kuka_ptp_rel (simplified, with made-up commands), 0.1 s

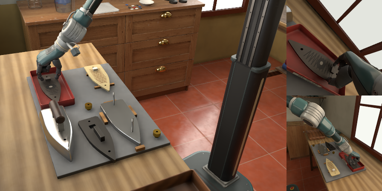R joints 58 44 -108 48 30 -19 76, 610 -432 39, 1 -17 -99, 98 -21 5, 26, tips 16 17 124, 15 73 125, 6 43 74, -10 39 65, -22 39 59. Torso joints 901. Base. Camera 946 622 669, -51 -66 -55, -81 59 5

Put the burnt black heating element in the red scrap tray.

PTP_REL {A1 1.71, A2 1.77, A3 -0.73, A4 3.33, A5 0.15, A6 -1.49, A7 -0.01}
GRIP(32.4)
SET_thumb({thumb_x -0.5, thumb_y 2.5, thumb_z 0.1})
